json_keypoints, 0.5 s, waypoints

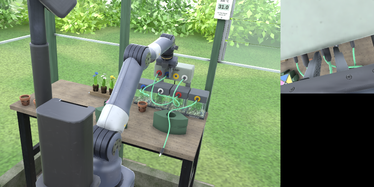R 721 -59 241, 36 -1 -93, -2 -100 0, 29. Base. Camera -680 -376 746, 87 29 -41, 35 -94 7
{"arm": {"points": [677.7, -58.3, 353.0, 721.8, -34.3, 241.3, 721.0, -83.6, 241.2]}, "base": [0.0, 0.0, 0.000]}

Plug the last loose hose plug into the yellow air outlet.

{"arm": {"points": [649.0, -57.0, 381.2, 694.6, -40.7, 268.7, 684.9, -89.0, 268.6]}}
